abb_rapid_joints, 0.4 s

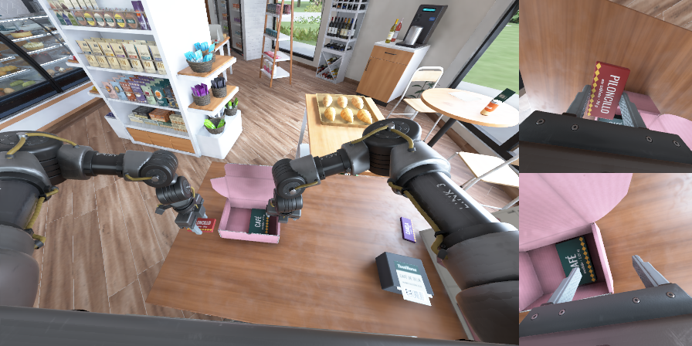R joints 87 5 -115 106 -71 -25 15, 475 -62 119, 28 -2 -96, -8 -100 0, 92. L joints 85 42 -111 119 -63 -12 70, 419 243 124, -1 -14 -99, 100 -4 0, 51. Torso joints 838. Base. Camera 129 6 734, 68 4 -73, 6 -100 0
T_ROB_R: MoveAbsJ [87.0,4.9,-114.6,105.5,-70.5,-25.0,15.2], vmax, fine, tool0;
T_ROB_R: g_MoveTo 92.3;
T_ROB_L: MoveAbsJ [85.3,42.3,-110.8,118.7,-62.6,-11.8,70.2], vmax, fine, tool0;
T_ROB_L: g_MoveTo 51.2;
Set_torso [838.4];
Set_base [0.0,0.0,0.0];

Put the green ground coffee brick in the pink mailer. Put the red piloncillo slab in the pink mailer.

T_ROB_R: MoveAbsJ [87.5,21.3,-117.2,115.2,-67.4,-29.1,10.0], vmax, fine, tool0;
T_ROB_R: g_MoveTo 87.4;
T_ROB_L: MoveAbsJ [85.4,26.0,-108.5,111.1,-64.3,-9.9,80.1], vmax, fine, tool0;
T_ROB_L: g_MoveTo 41.7;
Set_base [-0.1,0.0,0.0];
